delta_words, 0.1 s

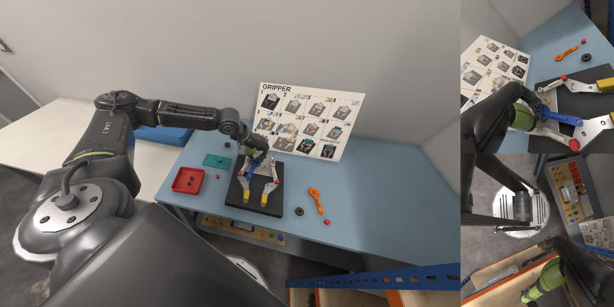R 201 666 -231, 18 76 -63, -23 65 72, 96, tips 15 -12 123, 21 106 124, 4 106 125, -13 107 122, -28 104 102. L 103 480 382, 1 100 0, -98 1 -21, 6, tips 15 -36 124, 24 -57 126, 6 -58 125, -10 -43 55, -22 -42 51. Base. Head 33 49. Camera 1422, 0 76 65, 100 0 0

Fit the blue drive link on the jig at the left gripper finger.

R right 0 L down 2 near 1 close 6t502485495i498509497m500506498r500500500l500500500 B500500500 E500500
